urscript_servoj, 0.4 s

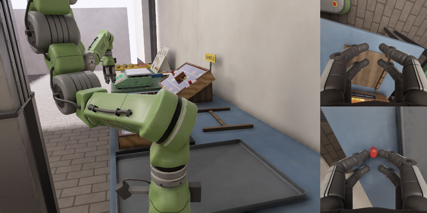R joints 65 -11 32 76 138 121 5, 238 -534 24, 0 0 -100, 36 93 0, 17, tips 19 -16 147, 18 17 147, -18 17 147, -18 -17 147. L joints 60 -5 38 84 111 159 -33, 276 539 143, 0 0 -100, -12 99 0, 19, tips 19 17 146, 18 -17 146, -18 -17 146, -18 16 147. Torso joints 791. Base. Camera 129 -829 398, 30 90 -31, 94 -33 -4
servoj([1.1306, -0.1833, 0.5639, 1.3217, 2.4164, 2.1116, 0.0855]) # right
rq_move(222) # right
set_thumb([0.019, -0.016, 0.147]) # right
set_index([0.018, 0.017, 0.147]) # right
set_middle([-0.018, 0.017, 0.147]) # right
set_ring([-0.018, -0.017, 0.147]) # right
servoj([1.0549, -0.0926, 0.6570, 1.4721, 1.9328, 2.7733, -0.5786]) # left
rq_move(218) # left
set_thumb([0.019, 0.017, 0.146]) # left
set_index([0.018, -0.017, 0.146]) # left
set_middle([-0.018, -0.017, 0.146]) # left
set_ring([-0.018, 0.016, 0.147]) # left
set_torso([0.791])
set_base([0.000, 0.000, 0.0000])

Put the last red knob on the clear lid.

servoj([1.1319, -0.1804, 0.5517, 1.3196, 2.4292, 2.0893, 0.0974]) # right
rq_move(255) # right
set_thumb([0.019, -0.009, 0.144]) # right
set_index([0.018, 0.006, 0.143]) # right
set_middle([-0.018, 0.006, 0.143]) # right
set_ring([-0.018, -0.006, 0.143]) # right
servoj([1.0546, -0.0919, 0.6552, 1.4725, 1.9334, 2.7720, -0.5772]) # left
set_ring([-0.018, 0.017, 0.147]) # left
